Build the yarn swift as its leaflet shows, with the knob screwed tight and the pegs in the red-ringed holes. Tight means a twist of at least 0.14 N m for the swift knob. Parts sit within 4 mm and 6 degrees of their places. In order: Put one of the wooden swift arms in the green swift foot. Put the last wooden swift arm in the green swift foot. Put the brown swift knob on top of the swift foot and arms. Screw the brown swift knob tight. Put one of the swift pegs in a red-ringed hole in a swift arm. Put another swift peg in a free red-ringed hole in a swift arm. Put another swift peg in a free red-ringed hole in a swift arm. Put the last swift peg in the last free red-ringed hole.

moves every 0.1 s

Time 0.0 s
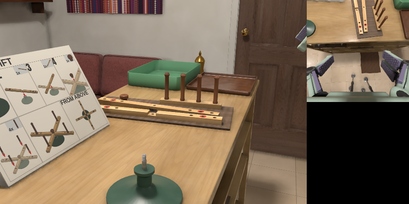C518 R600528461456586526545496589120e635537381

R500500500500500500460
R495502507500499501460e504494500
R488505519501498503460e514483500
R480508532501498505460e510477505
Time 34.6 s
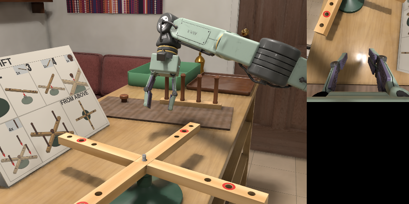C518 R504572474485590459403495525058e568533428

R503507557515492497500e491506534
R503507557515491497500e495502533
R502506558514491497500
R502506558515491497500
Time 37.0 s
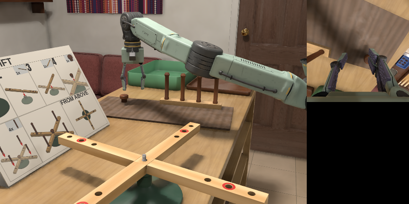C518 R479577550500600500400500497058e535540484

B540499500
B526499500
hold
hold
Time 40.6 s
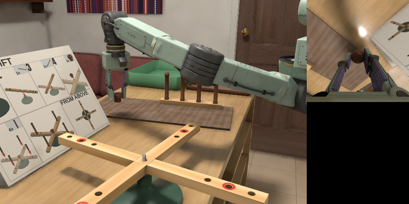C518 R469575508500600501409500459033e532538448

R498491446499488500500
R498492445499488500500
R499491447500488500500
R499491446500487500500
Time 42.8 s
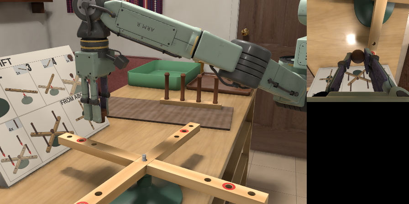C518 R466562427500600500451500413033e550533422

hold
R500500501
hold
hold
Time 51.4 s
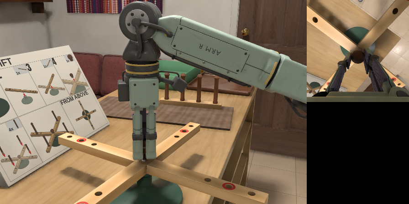C518 R494568393500600500513500401033e578539385

R501502500500465500508
R501502500500451500500
R500501499500443500500
R500500500500438500500
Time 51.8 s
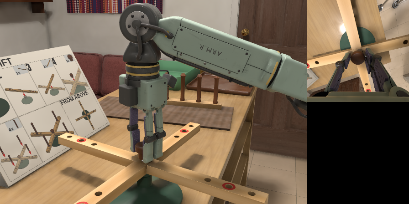C518 R494569393500600500575500434041e578538385

R500500500500438500500
R500500500500437500500
R500500499500438500500
R500500500500439500500
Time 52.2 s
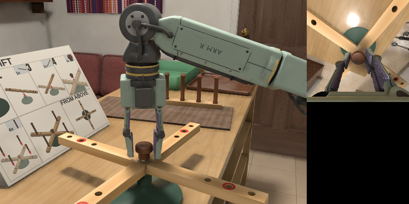C518 R494569393500600500599500516041e579537385

R500500500500439500500
R500500500500438500500
R500500500500438500500
R500500500500438500500
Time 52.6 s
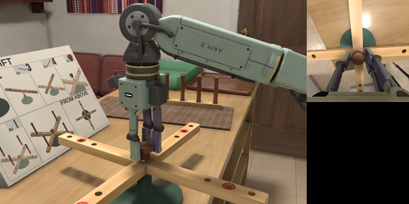C518 R494569393500600500551500586041e579536385

R500500500500437501500
R500499500500438501500
R501500500500438500500
R500500499500439500500
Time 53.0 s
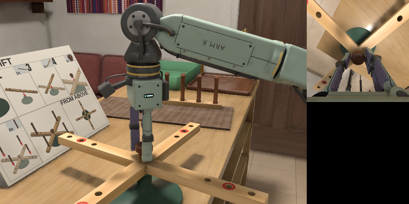C518 R494569393500600500465500594041e580534385

R500500500500437500500
R500499500500439500500
R500500500500439500500
R500500500500438500500
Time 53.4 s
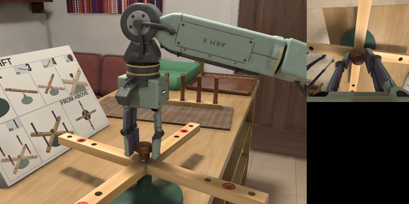C518 R494569393500600499406500534041e581531386

R500500500500438500500e499502500
R500500500500445500500
R500501500500458500488
R500500500500490500500
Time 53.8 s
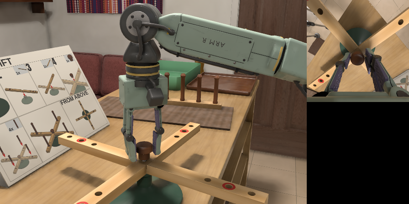C518 R494569393500600499406500466041e581531386

R500500500500523500500e499506498
R500500500500547500500
R500500500500557500500
R500500500500561500500
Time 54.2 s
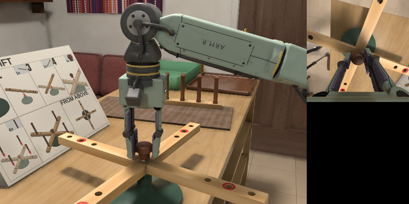C518 R494569393500600500405500532034e580533385

R500501500500562500500
R500501500500562500500
R500501500500562500500
R501501500500562500500
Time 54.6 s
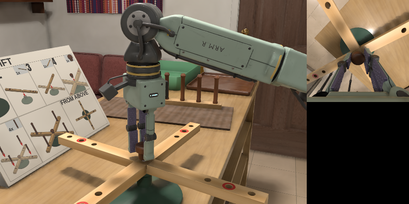C518 R494569393499600500464500593033e580535385

R501501500500562500500
R501501499500563499500
R501501499500561499500
R501501499500562500500
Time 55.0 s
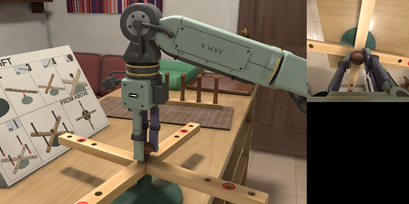C518 R494569393500600500549500587033e579537385

R501501499500563500500
R501501499500562500500
R501501498500561500500
R501501498499561500500
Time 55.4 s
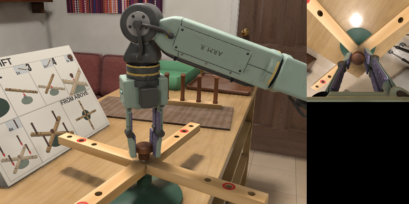C518 R494569393500600501599500516033e579538385

R500501498499561500500
R500501498499561500500e500496501
R500501498500561500500
R500501498500561500500
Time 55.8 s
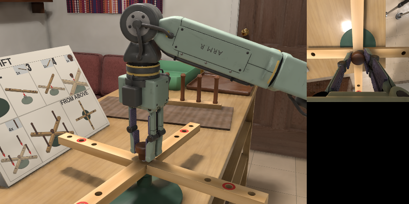C518 R494569393500600501576500434033e579538385

R500501498499560500500
R499501498499554500500
R499501498500544500500
R499501498500528500500
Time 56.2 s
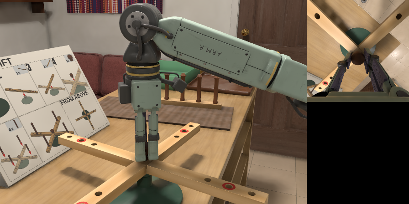C518 R494569393501600500515500401033e578539385

hold
hold
hold
R500500500500500500500
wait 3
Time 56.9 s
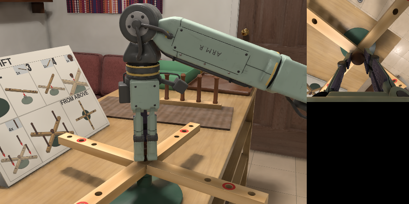C518 R494569393501600500510500401033e578539385

R499500499499482500515
R499501498499464500508
R499501498500450500500
R500500500500442501500
